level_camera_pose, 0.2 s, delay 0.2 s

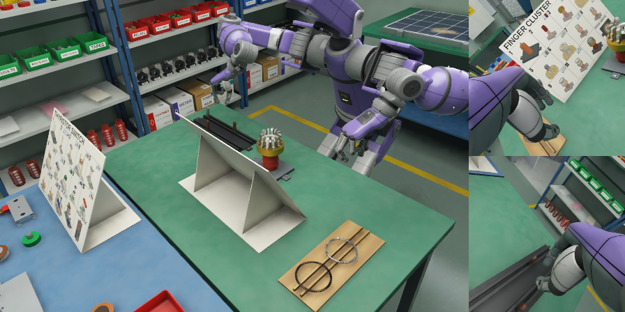R -93 633 1266, 1 100 -1, -92 1 40, 10, tips 15 29 124, 16 65 126, 6 43 74, -10 40 66. L 282 590 806, -1 100 0, 97 1 26, 33, tips 15 -22 124, 24 -71 125, 6 -71 125, -10 -40 66. Base. Camera 794, -4 58 81, 100 7 0
R477658567501600499408501540010t500500500i500500500m500500500r500500500 L571648452499600500597501526033t500500500i500500500m500500500r500500500 B500500500

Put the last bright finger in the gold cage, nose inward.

R463668593501600500428500569011t500501500r500500499 L571648452500600500597501526034
